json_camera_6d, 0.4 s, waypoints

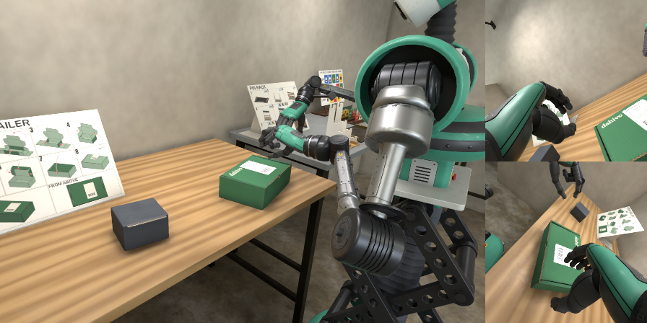R 184 -87 1219, -9 93 34, -70 18 -69, 70, tips 15 4 124, 21 89 125, 4 89 125, -13 90 122, -27 90 109. L 77 -37 975, -64 44 63, 52 85 -7, 24, tips 15 -27 125, 23 -66 125, 6 -66 125, -10 -40 66, -22 -39 59. Base. Camera 1308, 6 -93 -36
{"right": {"position": [0.184, -0.087, 1.219], "rotation": [0.704, 0.304, -0.642, -0.704, 0.183, -0.686], "gripper": 0.070, "thumb": [0.015, 0.004, 0.124], "index": [0.021, 0.089, 0.125], "middle": [0.004, 0.089, 0.125], "ring": [-0.013, 0.090, 0.122], "little": [-0.027, 0.090, 0.109]}, "left": {"position": [0.077, -0.037, 0.975], "rotation": [0.566, -0.280, 0.775, 0.515, 0.854, -0.068], "gripper": 0.024, "thumb": [0.015, -0.027, 0.125], "index": [0.023, -0.066, 0.125], "middle": [0.006, -0.066, 0.125], "ring": [-0.010, -0.040, 0.066], "little": [-0.022, -0.039, 0.059]}, "base": [0.000, 0.000, 0.000]}

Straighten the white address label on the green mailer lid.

{"right": {"position": [0.243, -0.125, 1.271], "rotation": [0.697, 0.302, -0.650, -0.712, 0.185, -0.678], "gripper": 0.070, "thumb": [0.015, 0.004, 0.124], "index": [0.021, 0.090, 0.125], "middle": [0.004, 0.090, 0.125], "ring": [-0.013, 0.090, 0.122], "little": [-0.027, 0.089, 0.109]}, "left": {"position": [0.076, -0.037, 0.975], "rotation": [0.565, -0.278, 0.777, 0.511, 0.857, -0.065], "gripper": 0.024, "thumb": [0.014, -0.028, 0.124], "index": [0.023, -0.066, 0.125], "middle": [0.007, -0.066, 0.125], "ring": [-0.010, -0.040, 0.066], "little": [-0.021, -0.039, 0.059]}, "base": [0.000, 0.000, 0.000]}
